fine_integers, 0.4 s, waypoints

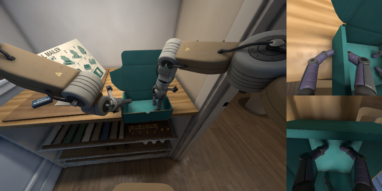R 493 -58 19, 2 15 -99, -99 -12 -4, 29, tips 0 -24 146, 0 22 146. L 496 118 27, 69 -15 -71, 14 -93 33, 14, tips 0 24 144, 0 -6 144. Base. Head 1 40. Camera 123 2 413, 76 1 -65, 2 -100 0
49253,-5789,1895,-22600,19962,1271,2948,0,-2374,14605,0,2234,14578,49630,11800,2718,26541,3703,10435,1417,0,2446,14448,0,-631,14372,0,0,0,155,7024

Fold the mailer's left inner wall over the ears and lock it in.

49114,-5727,719,-22624,19874,1173,5479,0,-2368,14609,0,4772,15082,49616,11675,2778,26463,3695,10427,10,0,617,13698,0,1976,12810,-10,-17,-4,135,7034
